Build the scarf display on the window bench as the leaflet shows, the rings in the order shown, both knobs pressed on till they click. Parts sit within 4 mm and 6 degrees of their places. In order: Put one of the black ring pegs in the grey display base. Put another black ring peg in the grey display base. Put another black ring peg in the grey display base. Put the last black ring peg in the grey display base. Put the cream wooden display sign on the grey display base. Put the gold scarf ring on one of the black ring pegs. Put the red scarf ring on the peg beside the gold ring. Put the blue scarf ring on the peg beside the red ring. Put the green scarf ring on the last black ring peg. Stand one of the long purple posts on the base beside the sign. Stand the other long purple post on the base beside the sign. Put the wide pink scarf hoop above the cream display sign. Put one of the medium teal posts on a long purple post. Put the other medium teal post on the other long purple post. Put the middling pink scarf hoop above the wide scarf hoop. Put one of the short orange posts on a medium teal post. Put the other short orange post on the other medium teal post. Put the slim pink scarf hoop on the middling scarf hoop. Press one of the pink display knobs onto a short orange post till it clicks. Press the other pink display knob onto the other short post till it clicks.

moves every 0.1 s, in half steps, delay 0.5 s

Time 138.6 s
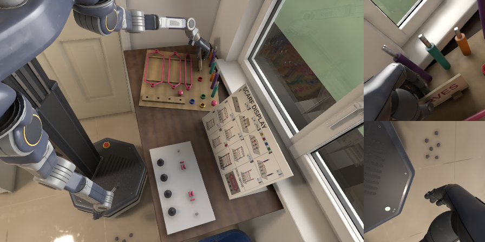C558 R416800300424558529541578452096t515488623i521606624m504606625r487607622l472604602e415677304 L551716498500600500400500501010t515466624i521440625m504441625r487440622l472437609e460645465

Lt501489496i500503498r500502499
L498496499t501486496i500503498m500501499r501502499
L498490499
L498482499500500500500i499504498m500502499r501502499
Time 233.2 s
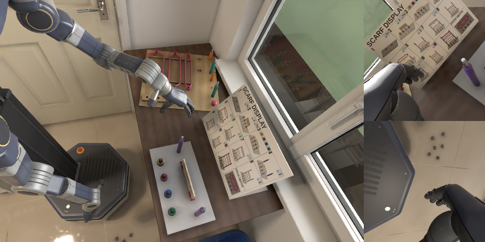C558 R402800295419558507552578465096t515488623i521606624m504606625r487607622l472604602e400677298 L512684377502600500400502506096t515514622i521392622m504391623r487390620l473397603e431665428

L471520599
L470520601501498498500
L470522601l500500499
L471522599
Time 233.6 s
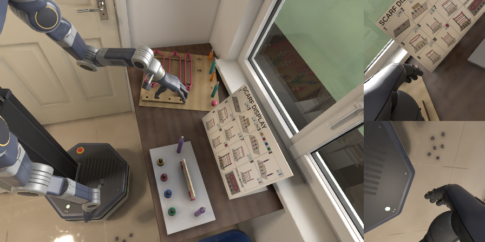C558 R402800295419558507552578465096t515488623i521606624m504606625r487607622l472604602e400677298 L505689400503600500400503505096t515517621i521389622m504389623r487389619l472393601e412671429

L471520599500498500500l500499499e483498509
L470520601e484494519
Re499500502 L470520601501498498500e486492524
L471520599
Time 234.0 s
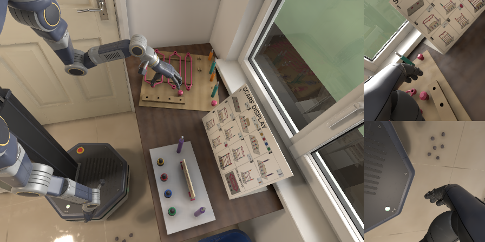C558 R402800295419558507552578465096t515488623i521606624m504606625r487607622l472604602e400677297 L498695425505600500400505503096t515517621i521389622m504389623r487389619l471391599e398675422

L469520598501498498500
L469522598
L471532595
L476542583499498497500
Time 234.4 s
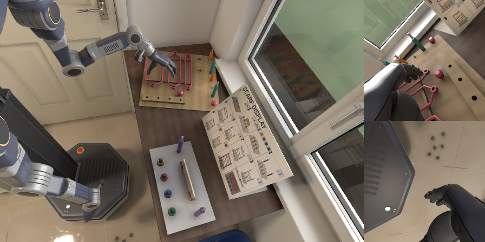C558 R402800295419558507552578465096t515488623i521606624m504606625r487607622l472604602e401677297 L493699445505600500400505503096t515517621i521389622m504389623r487389619l472393600e396674424

L484548554e498490520
Re500500500 L491548523e498496508
L495530504
hold
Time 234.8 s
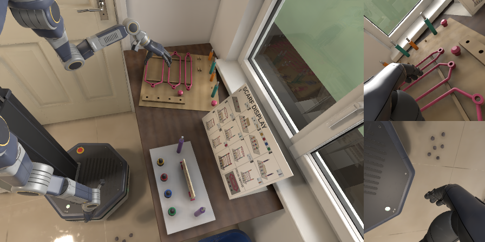C558 R402800295419558507552578465096t515488623i521606624m504606625r487607622l472604602e400677298 L486704467506600500400506502096t515517621i521389622m504389623r487389619l472393600e394672431

hold
hold
hold
hold
